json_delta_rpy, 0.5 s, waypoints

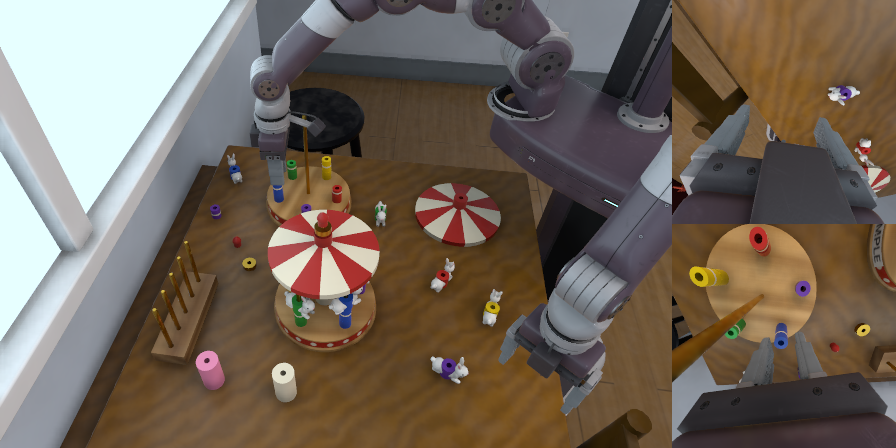R 456 -485 113, 1 0 -100, 70 72 0, 33. L 467 144 126, 0 0 -100, 0 -100 0, 94. Base. Camera 921 199 829, -46 -50 -73, -73 68 0

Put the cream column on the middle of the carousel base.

{"right": {"position": {"x": -4.0, "y": 49.2, "z": 50.2}, "rotation": {"roll": 0.1, "pitch": 0.5, "yaw": 39.4}, "grip": 0.59}, "left": {"position": {"x": -0.3, "y": 0.4, "z": 0.1}, "rotation": {"roll": -0.1, "pitch": -0.1, "yaw": 0.0}}}
